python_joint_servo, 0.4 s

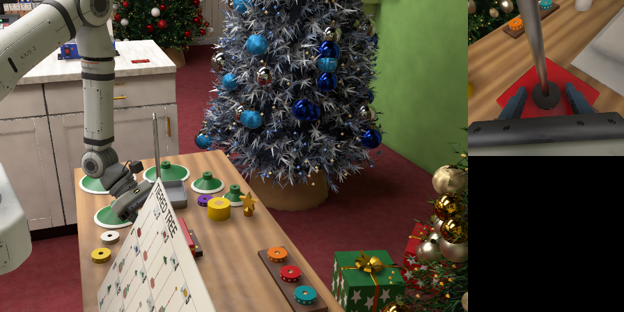R joints -27 61 126 -101 51 10, 470 15 787, 40 -65 -64, -86 -52 0, 64. Torso joints 572. Camera 83 -911 1429, 49 77 -41, 84 -54 0
arm.servo_j([-0.464, 1.068, 2.201, -1.758, 0.890, 0.169])
arm.gripper.move(0.064)
torso.move(0.572)

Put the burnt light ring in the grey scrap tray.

arm.servo_j([-0.463, 1.067, 2.203, -1.762, 0.891, 0.174])
arm.gripper.move(0.018)
